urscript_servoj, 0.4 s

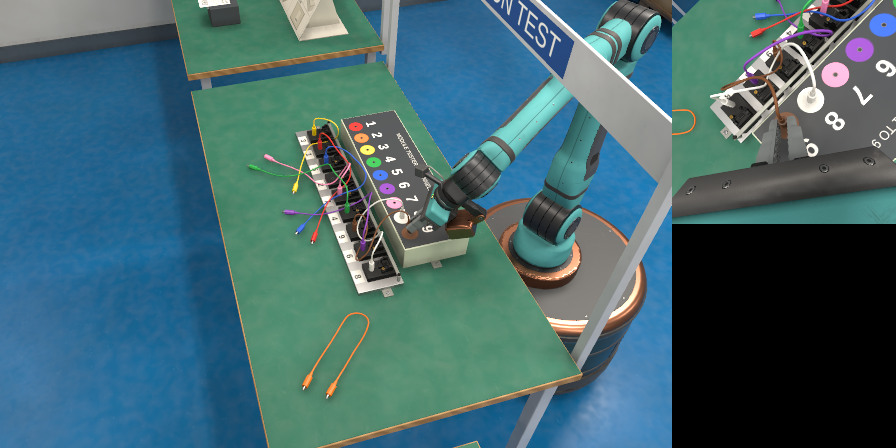R joints -32 -9 119 -33 58 -105, 574 205 903, 47 -24 -85, -46 -89 0, 11. Base. Camera 925 1175 1962, -11 -68 -72, -99 17 0
servoj([-0.5666, -0.1596, 2.0709, -0.5726, 1.0066, -1.8361])
rq_move(230)
set_base([0.000, 0.000, 0.0000])

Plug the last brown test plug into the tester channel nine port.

servoj([-0.5760, -0.1586, 2.0896, -0.5793, 0.9957, -1.8154])
rq_move(255)
